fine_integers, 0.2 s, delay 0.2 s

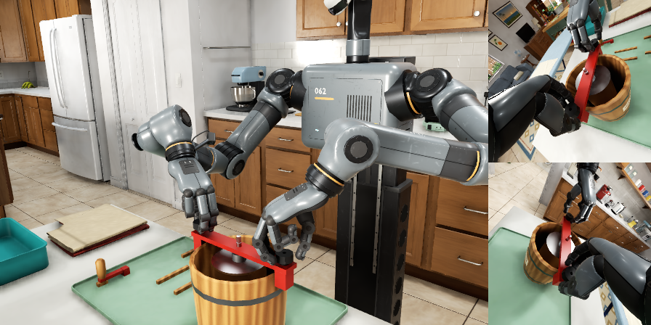R 594 -77 235, 0 0 -100, 39 92 0, 36, tips 17 21 124, 26 73 125, 6 74 125, -13 40 62. L 605 147 237, -1 0 -100, -67 74 1, 34, tips 18 -22 124, 26 -73 125, 6 -72 124, -13 -41 58. Camera 1134 516 576, -73 -63 -26, -65 76 -3
59414,-7697,23487,-6256,-30750,50,3597,1727,2064,12366,2587,7266,12454,560,7356,12473,-1322,4035,6192,60526,14655,23679,11323,-29218,-48,3374,1810,-2235,12359,2592,-7319,12464,560,-7200,12403,-1334,-4082,5794

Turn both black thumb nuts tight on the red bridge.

59469,-7589,23428,8166,-30281,-90,2590,1672,2556,12379,2553,7005,12457,560,6807,12473,-1330,4071,6660,60643,14520,23686,23229,-21006,-143,2440,1718,-2651,12370,2562,-6902,12474,560,-6809,12493,-1334,-3982,6694
